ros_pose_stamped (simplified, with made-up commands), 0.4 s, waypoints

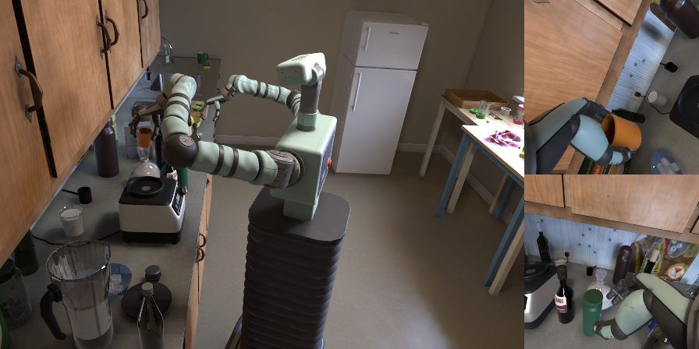R 469 -249 343, -5 57 -82, 100 9 0, 38, tips 13 14 104, 18 65 105, 4 64 105. L 471 249 464, 3 34 -94, -97 -23 -12, 42, tips 13 -12 104, 18 -67 105, 4 -66 105. Base. Camera -219 1287 1036, 23 -84 -50, -95 -30 7
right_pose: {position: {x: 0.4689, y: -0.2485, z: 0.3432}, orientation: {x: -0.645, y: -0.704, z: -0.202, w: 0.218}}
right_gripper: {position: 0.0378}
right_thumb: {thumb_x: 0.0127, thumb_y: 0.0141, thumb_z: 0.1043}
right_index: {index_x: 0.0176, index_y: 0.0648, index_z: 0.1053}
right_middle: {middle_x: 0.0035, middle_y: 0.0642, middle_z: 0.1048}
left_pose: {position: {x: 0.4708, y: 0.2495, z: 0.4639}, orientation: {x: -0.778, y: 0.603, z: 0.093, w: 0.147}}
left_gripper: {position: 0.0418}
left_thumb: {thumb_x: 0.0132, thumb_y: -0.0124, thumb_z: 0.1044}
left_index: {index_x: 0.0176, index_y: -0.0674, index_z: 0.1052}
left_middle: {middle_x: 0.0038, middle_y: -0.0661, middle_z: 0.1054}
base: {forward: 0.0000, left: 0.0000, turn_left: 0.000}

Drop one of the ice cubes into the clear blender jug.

right_pose: {position: {x: 0.4709, y: -0.2568, z: 0.3406}, orientation: {x: -0.645, y: -0.702, z: -0.208, w: 0.218}}
right_gripper: {position: 0.0381}
right_thumb: {thumb_x: 0.0128, thumb_y: 0.0138, thumb_z: 0.1047}
right_index: {index_x: 0.0176, index_y: 0.0652, index_z: 0.1058}
right_middle: {middle_x: 0.0035, middle_y: 0.0643, middle_z: 0.1054}
left_pose: {position: {x: 0.4731, y: 0.2404, z: 0.4648}, orientation: {x: -0.778, y: 0.603, z: 0.094, w: 0.148}}
left_gripper: {position: 0.0279}
left_thumb: {thumb_x: 0.0139, thumb_y: -0.0256, thumb_z: 0.1023}
left_index: {index_x: 0.0170, index_y: -0.0575, index_z: 0.1041}
left_middle: {middle_x: 0.0035, middle_y: -0.0618, middle_z: 0.1039}
base: {forward: -0.0047, left: 0.0165, turn_left: 0.016}
